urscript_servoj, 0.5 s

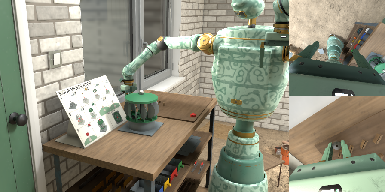R joints 30 92 -75 64 133 -57 -115, 219 -717 45, -1 -1 -100, -100 -3 1, 27. L joints 133 50 -105 102 -106 124 -147, 421 260 433, 0 0 -100, 42 -91 0, 110. Torso joints 408. Base. Camera 1540 573 621, -72 -63 -28, -66 75 0
servoj([0.5228, 1.5983, -1.3040, 1.1115, 2.3144, -0.9874, -2.0038]) # right
rq_move(193) # right
servoj([2.3156, 0.8759, -1.8362, 1.7851, -1.8507, 2.1582, -2.5624]) # left
rq_move(0) # left
set_torso([0.408])
set_base([0.000, 0.000, 0.0000])

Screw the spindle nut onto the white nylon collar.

servoj([0.4906, 1.7815, -1.3179, 1.4460, 2.2205, -0.8769, -1.8584]) # right
rq_move(255) # right
